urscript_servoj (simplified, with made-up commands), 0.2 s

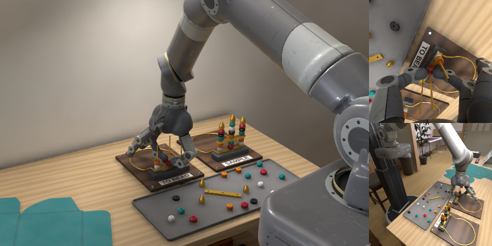R joints 1 63 -16 75 10 50 -57, 718 -123 45, 5 2 -100, 95 31 5, 10, tips 0 -18 158, 30 111 167, 0 15 160, -30 112 168. Torso joints 845. Camera -307 724 782, 68 -60 -42, -65 -76 3
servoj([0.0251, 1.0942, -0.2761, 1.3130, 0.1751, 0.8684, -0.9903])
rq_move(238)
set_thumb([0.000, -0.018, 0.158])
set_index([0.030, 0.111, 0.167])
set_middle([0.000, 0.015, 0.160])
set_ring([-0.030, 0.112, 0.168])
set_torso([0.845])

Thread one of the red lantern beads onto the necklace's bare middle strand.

servoj([0.0248, 1.0909, -0.2764, 1.3143, 0.1738, 0.8702, -0.9906])
rq_move(243)
set_thumb([0.000, -0.017, 0.157])
set_middle([0.000, 0.013, 0.160])
set_ring([-0.030, 0.114, 0.167])
